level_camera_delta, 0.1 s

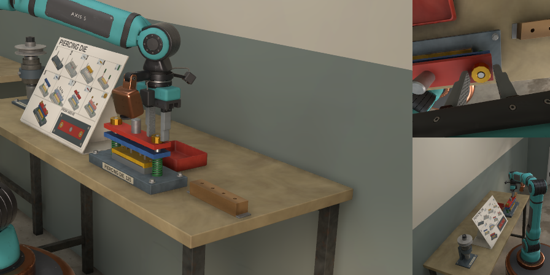R -103 459 1604, 0 100 -1, 69 0 -72, 41. Base. Camera 590, 1 28 96, 100 -3 0

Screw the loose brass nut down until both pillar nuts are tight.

R497470502500491500500 B500500500
